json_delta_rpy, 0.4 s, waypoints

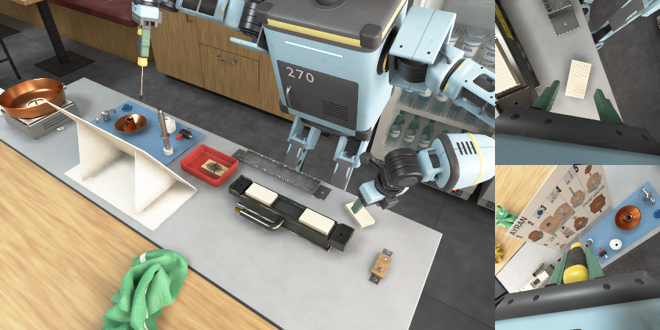R 394 -408 380, 32 1 -95, -46 -87 -17, 29. L 290 278 66, -19 -26 -95, -82 57 0, 65. Base. Camera 1006 387 802, -60 -43 -67, -57 82 -1

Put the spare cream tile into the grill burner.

{"right": {"position": {"x": -0.1, "y": 0.1, "z": 0.6}, "grip": 0.00}, "left": {"position": {"x": -11.0, "y": -14.3, "z": -43.4}, "rotation": {"roll": 0.4, "pitch": -0.3, "yaw": 0.5}}}
